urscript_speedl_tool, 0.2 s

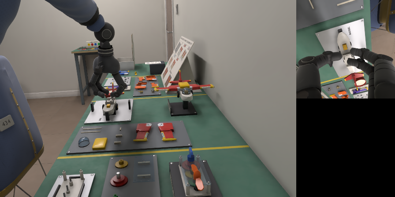R -186 311 999, -7 99 12, -95 -10 31, 16, tips 0 -21 159, 15 20 161, -15 15 158. Base. Camera 398, -2 32 95, 100 6 0

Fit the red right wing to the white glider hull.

speedl(in_tool([-0.003, 0.004, -0.035, 0.00, 0.00, 0.00]), a=5)
rq_move(224)
set_thumb([0.000, 0.007, -0.001])
set_index([0.000, 0.000, 0.000])
set_middle([0.000, 0.005, 0.001])
set_base([0.000, 0.000, 0.00])
